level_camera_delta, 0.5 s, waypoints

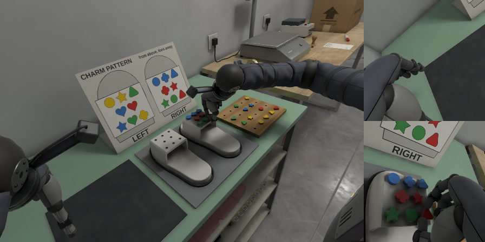R 60 415 590, -1 100 2, -28 -2 96, 7, tips 18 31 106, 18 63 108, 6 43 68, -10 41 61, -21 40 54. L -257 316 204, 0 100 0, 68 0 -73, 96, tips 15 12 123, 21 -103 125, 4 -106 126, -13 -107 121, -28 -104 102. Camera 491, -6 58 81, 100 10 0

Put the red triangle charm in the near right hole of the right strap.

R500501500500500500507t500494501i499506499m500500500r500500500l500500500 L500500500t500499500i500499500m500500500r500500500l500500500
